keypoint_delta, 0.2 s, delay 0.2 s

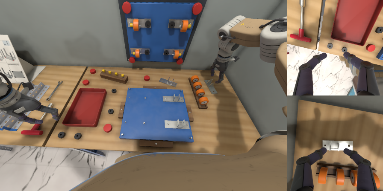R 459 479 481, 25 97 1, 7 0 -100, 45, tips 0 -31 146, 0 31 147. L -390 401 165, 0 100 0, 97 0 25, 45, tips 0 31 146, 0 -30 146. Base. Camera 555, 0 81 58, 100 0 0

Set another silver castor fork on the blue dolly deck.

R502507502501499496501499505t500500500i500500500 L500500500504500501495500499t500501500i500500500
